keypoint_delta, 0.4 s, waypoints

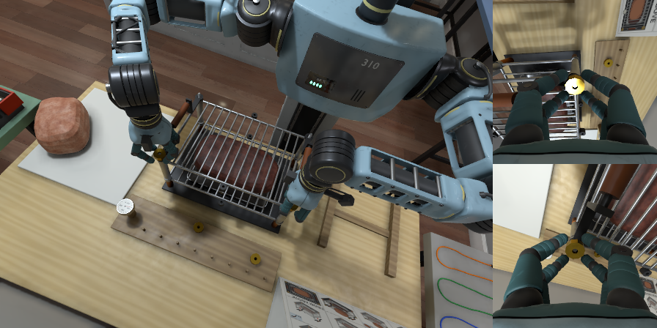R -147 537 318, 0 100 0, 100 0 5, 18, tips 19 -17 131, 19 17 131, -19 17 131, -19 -17 131. L 183 537 201, 1 100 0, -39 0 -92, 18, tips 19 17 131, 19 -17 131, -19 -17 131, -19 17 131. Base. Camera 744, 11 87 49, 99 -13 0

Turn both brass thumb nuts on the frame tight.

R500500500522500464478499539t500500500i500500500m500500500r500500500 L501500499541500504457500499t500501500i500500500m500500500r500500500 B500500500
